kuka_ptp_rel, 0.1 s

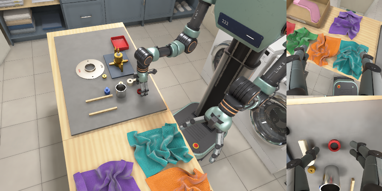R joints 12 -2 92 -2 -104 -73, 483 -224 47, 0 0 -100, 30 95 0, 76, tips 0 -47 146, 12 46 147, -12 48 147. L joints 24 0 113 0 -102 90, 603 239 279, 58 0 -82, 0 -100 0, 126, tips 0 75 145, 12 -74 147, -12 -74 147. Torso joints 792. Base. Camera 994 346 933, -43 -46 -78, -78 62 7

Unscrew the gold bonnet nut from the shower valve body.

R: PTP_REL {A1 0.05, A2 0.99, A3 1.38, A4 1.01, A5 -1.35, A6 2.52}
R: GRIP(76.5)
L: PTP_REL {A1 0.00, A2 -0.06, A3 0.01, A4 -0.07, A5 -0.01, A6 -0.03}
